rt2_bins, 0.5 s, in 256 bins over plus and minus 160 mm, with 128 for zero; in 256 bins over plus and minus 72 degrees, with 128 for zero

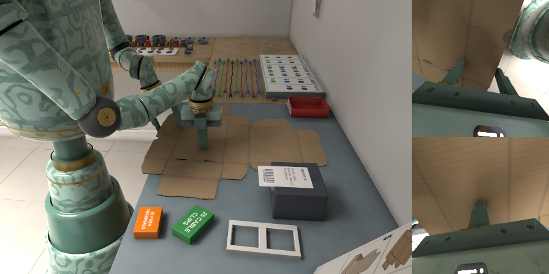R 409 17 15, 2 0 -100, 100 0 2, 0. L 281 140 12, 34 -1 -94, -94 4 -34, 70. Base. Camera 506 -801 518, -9 86 -50, 100 10 -2

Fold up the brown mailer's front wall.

0 128 128 128 128 128 128 255 136 128 148 128 127 128 106 128 128 128
